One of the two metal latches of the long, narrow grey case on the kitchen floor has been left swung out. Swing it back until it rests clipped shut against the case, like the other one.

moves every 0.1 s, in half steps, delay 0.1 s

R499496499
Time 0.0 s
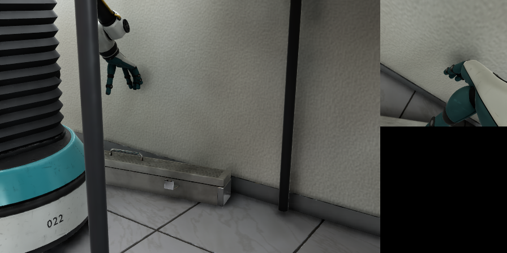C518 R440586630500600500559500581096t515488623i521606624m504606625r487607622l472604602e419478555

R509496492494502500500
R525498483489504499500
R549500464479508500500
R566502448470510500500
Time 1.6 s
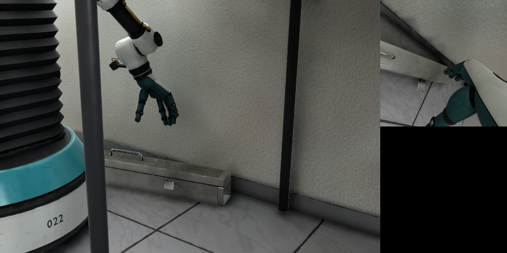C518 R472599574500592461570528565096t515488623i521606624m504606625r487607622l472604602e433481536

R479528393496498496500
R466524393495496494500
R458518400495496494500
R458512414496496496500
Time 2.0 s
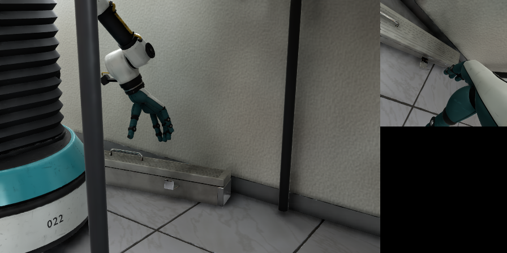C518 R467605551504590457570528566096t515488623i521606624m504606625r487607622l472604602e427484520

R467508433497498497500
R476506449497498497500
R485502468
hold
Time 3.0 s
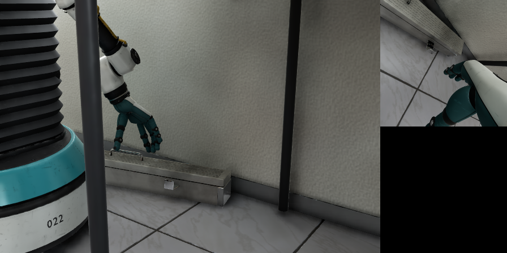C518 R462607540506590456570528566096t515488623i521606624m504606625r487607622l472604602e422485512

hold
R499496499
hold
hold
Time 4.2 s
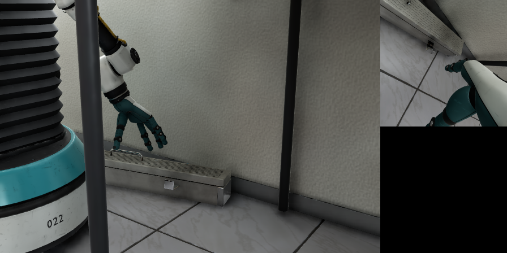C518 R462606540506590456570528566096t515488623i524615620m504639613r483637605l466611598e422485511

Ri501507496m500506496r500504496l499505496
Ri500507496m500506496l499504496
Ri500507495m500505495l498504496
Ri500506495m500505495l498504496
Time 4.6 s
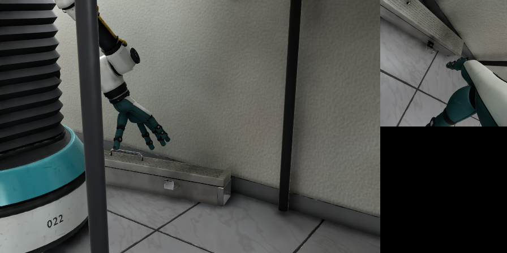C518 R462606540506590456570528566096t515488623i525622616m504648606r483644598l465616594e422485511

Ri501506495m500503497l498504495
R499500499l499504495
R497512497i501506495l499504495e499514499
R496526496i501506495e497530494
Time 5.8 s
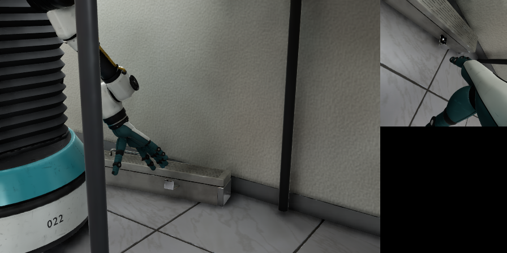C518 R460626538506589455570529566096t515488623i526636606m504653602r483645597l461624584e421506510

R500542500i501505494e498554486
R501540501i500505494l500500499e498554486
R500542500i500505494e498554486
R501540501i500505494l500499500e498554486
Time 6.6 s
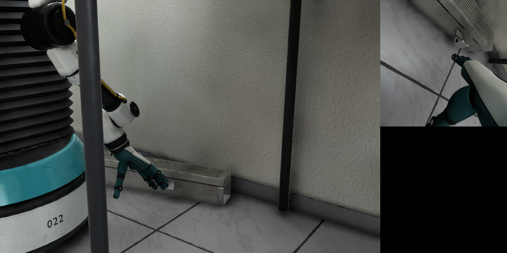C518 R460643539506589455570529566096t515488623i527641600m504653602r483645597l462624585e420524505

R505504506i500503496l500501499
R504496504501500499500
Ri500499501
Ri500498502
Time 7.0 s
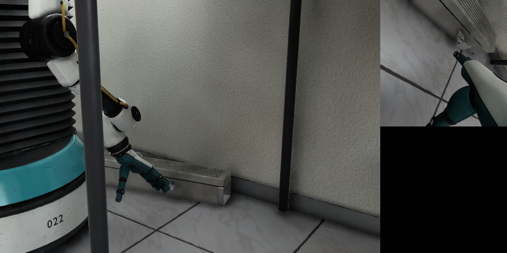C518 R462645540506589456570528566096t515488623i527645595m504653602r483645597l462624584e420529502

hold
hold
R501506504500496500500
R505518514500492500500
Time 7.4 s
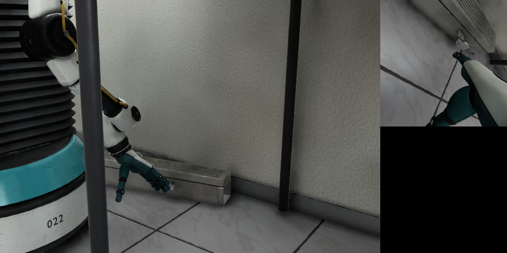C518 R462645540507590456569528566096t515488623i527643597m504653602r483645597l462624584e420529503

R512532519499486501500
R519540521497484503500
R525530518500482500500
R526512520504480496500
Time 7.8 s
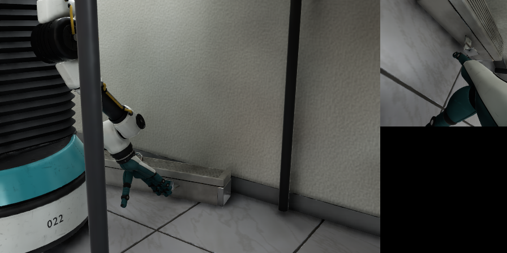C518 R465652544510589456562529573096t515488623i527643597m504653602r483645597l462624584e425532512

R525490510508476490500
R525476501508470485500
R524466500509472483500m500502497
R520464504509478486500m500503496
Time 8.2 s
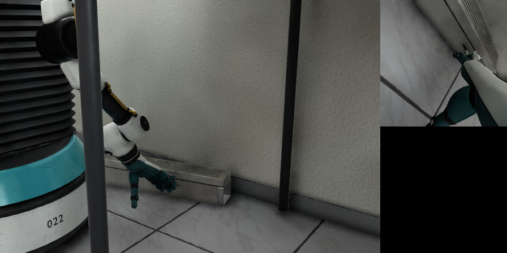C518 R471649546524590463550521584096t515488623i527643597m504653603r483645597l462624584e426530508

R516464512510488491500m500503496
R515464519509492492500m499503497
R513462526509496492500m499501499
R515460532509496492500m499499502
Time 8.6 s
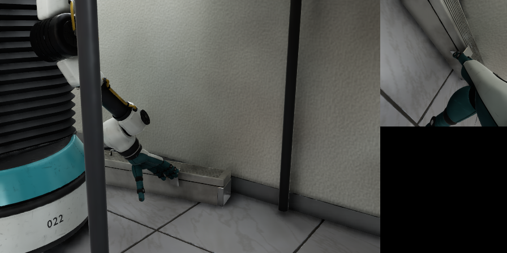C518 R474644549531590470546514588096t515488623i527643597m504655600r483645597l462624584e425529504

R520462544509498492500m500498503
R528466564509498492500m500500501
R533478581506498492500m500500499
R537494588502498490500m500501499
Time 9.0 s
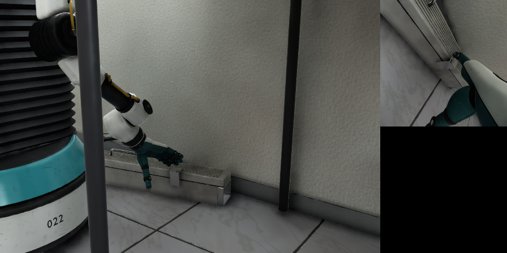C518 R479637561537590476544506589096t515488623i527643597m504652604r483645597l462624584e426529505

R542508586496498490500m500504495
R548518578489494488500
R543524569488492492500m500502497
R532526563489494497500
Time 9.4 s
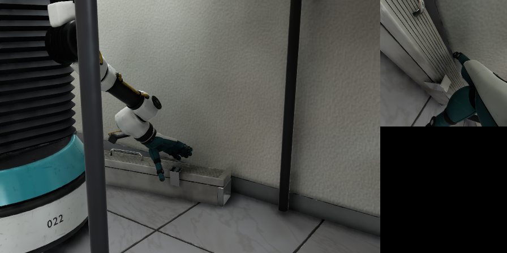C518 R488640576543586473542507590096t515488623i527643597m504655600r483645597l462624584e431533523

R521522551493496501500
R514512539494498503500m500503496
R507504520
Rm500503496
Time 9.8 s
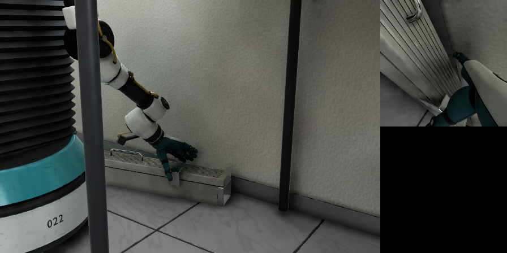C518 R491644584543585470540512591096t515488623i527643597m504654601r483645597l462624584e436533535

hold
hold
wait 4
Rt502510502i499493508m500497504r501491509l503495506
Rt503517502i498495506m500489511r503486513l505492509
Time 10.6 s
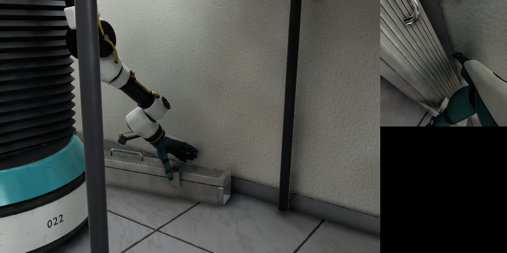C518 R491644584543585470540512591096t515488623i527643597m504654601r483644598l462624584e436533535

Rt504530504i497495506m500486514r503486512l506494507
Rt500506502i497486511m499485513r502485511l505495505
Rt500490499i499486511m498484511r499484509l504494505
Rt499485497i503485510m497483510r495483509l503493506
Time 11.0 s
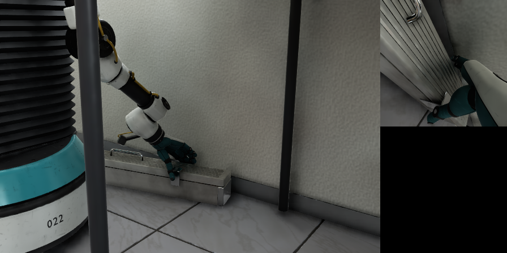C518 R491644583543585470540512591096t517504626i523631609m504635620r486626614l469616593e436533535

R500496500t500497498i503485508m498482509r495482507l502494505
Rt502513501i502486507m500491504r498482506l501494504
Rt503527504i500488506m503508496r500482504l502494504
Rt503530503i499489505m502508496r501482503
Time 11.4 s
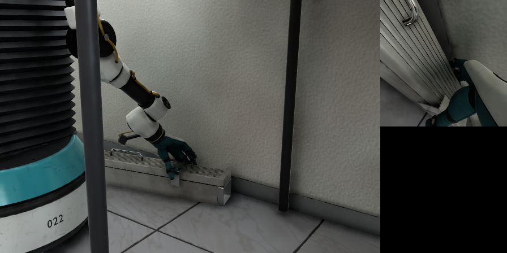C518 R491644584543585471540511591096t518502625i526612620m502616630r482604623l470607600e437533536

R497498494t501528500i499488504r500482502
Rt499535498i499486504m500497501
Rt498535498m499481507
Rt500517501i500494503m500492504r500491502l501500500
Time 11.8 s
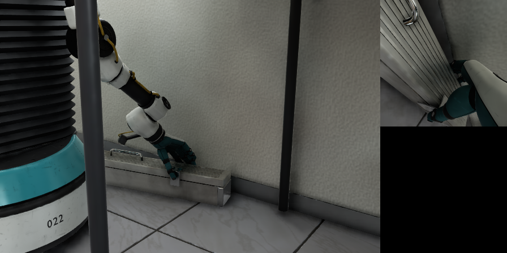C518 R491644584543585471539511591093t516507627i525609621m504622627r482604623l470605602e437533535

Rt501499500i501501500m500506497r501500500l501500500
Rt502499500i501502500l501500500
R501496501t501498500i501503500r500499500
R503492506499502499500
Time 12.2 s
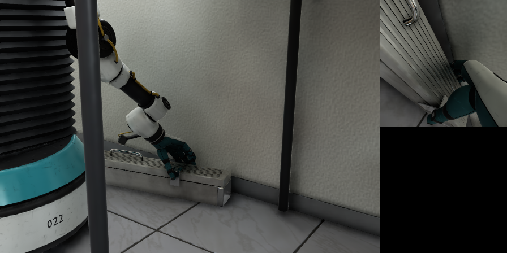C518 R491644584543585471540511591096t516502627i526613620m503621627r482606622l470606601e437533535

R504486507499502496500t501500500m501500500
R503472506500502492500t500495499i497495502m500495501r503500500
R497450500502504487500t499492498i496493503m500492501r503501500l501499500
R492426488504506483500t499492498i497495502m500494500
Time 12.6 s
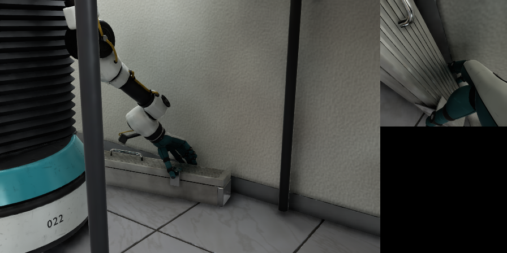C518 R492641585546584470541510591096t517497626i524613621m504620627r484605622l470605602e433534532

R487404477505506479500t499494498i498496502m500491499r502501499l501500500
R486398472502506479500i499497501m500495499r502501499
R487408474501506480500t499498499i499497501m500494499
R492434483501504486500t500498500m500496499
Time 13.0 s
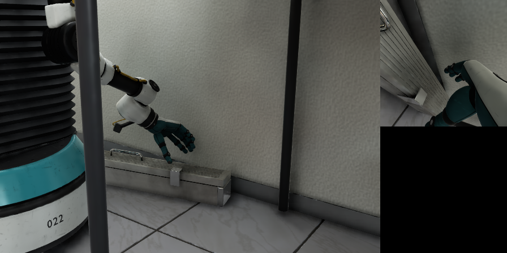C518 R490626582553579471545503589096t516490624i522608623m504611627r486606622l471605602e424533519

R495466491
Rt500499500
hold
Ri500499501
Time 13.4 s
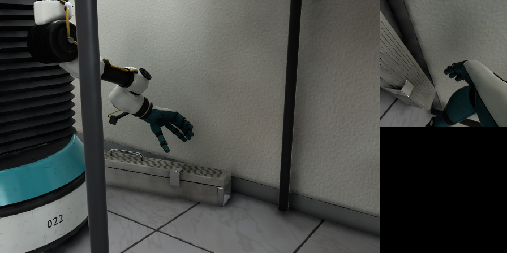C518 R489618580557576470547500588096t515488623i521607624m504607626r487606621l471605602e420532514

R500496500
hold
hold
hold
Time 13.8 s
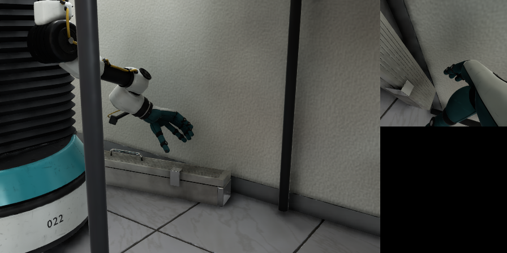C518 R490618580557576470547500588096t515488623i521606624m504607626r487606621l471605602e420532514

hold
hold
hold
hold
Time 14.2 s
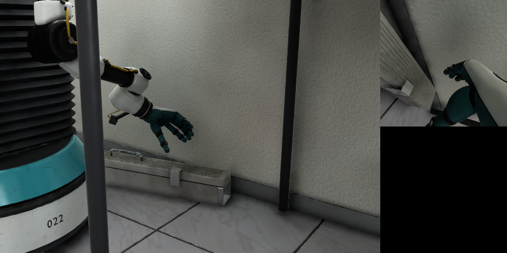C518 R490618580557576470547500588096t515488623i521606624m504607626r487606621l471605602e420532514

hold
hold
hold
hold
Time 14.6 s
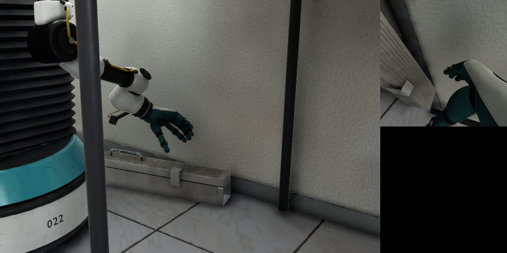C518 R490618580557576470547500588096t515488623i521606624m504607626r487606621l471605602e420532514

done
